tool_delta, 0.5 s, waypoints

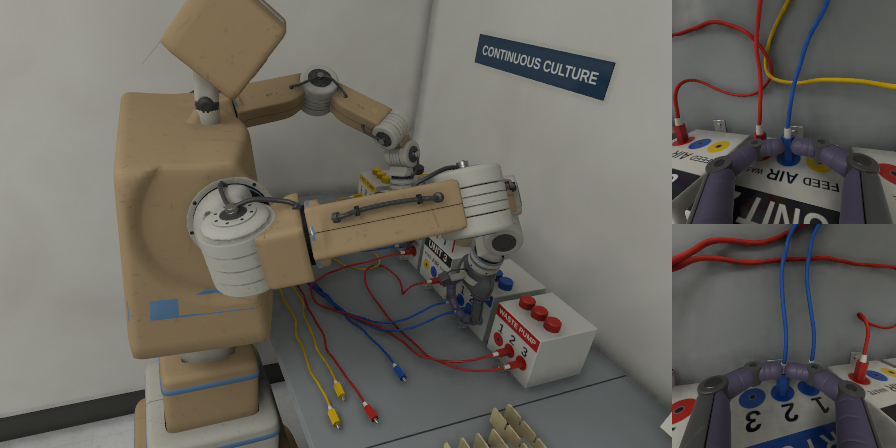R 290 599 802, -11 96 25, -33 -27 90, 1, tips 0 -9 130, 0 8 131. L 210 597 1059, 10 96 -26, -34 27 90, 5, tips 0 15 130, 0 -7 132. Base. Camera 635, 3 46 89, 100 -7 0

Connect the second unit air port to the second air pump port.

R491500499500499500499t500509494i500486491 L503500500500500500495t500477481i500534464
